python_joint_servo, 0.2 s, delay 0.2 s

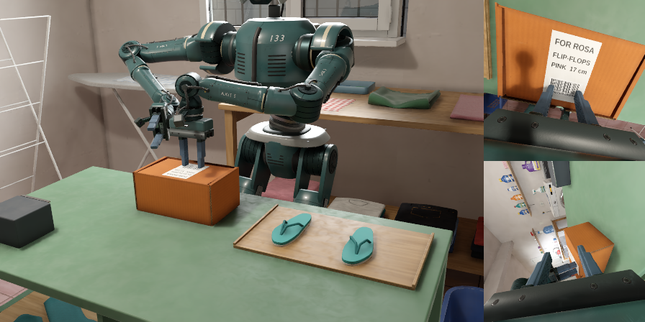R joints 80 75 -123 136 -46 -42 26, 427 -189 151, 87 45 -22, -20 -8 -98, 50. L joints 73 10 -73 82 69 -100 73, 483 1 120, 4 1 -100, 9 -100 -1, 40. Torso joints 431. Base. Camera 1489 821 565, -79 -52 -33, -54 84 -3
right.servo_j([1.398, 1.315, -2.153, 2.374, -0.801, -0.740, 0.461])
right.gripper.move(0.050)
left.servo_j([1.268, 0.178, -1.281, 1.436, 1.197, -1.752, 1.266])
left.gripper.move(0.040)
torso.move(0.431)
base.move(0.000, 0.000, 0.000)

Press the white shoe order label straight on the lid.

right.servo_j([1.399, 1.316, -2.152, 2.375, -0.799, -0.739, 0.460])
left.servo_j([1.299, 0.149, -1.258, 1.293, 1.199, -1.727, 1.156])
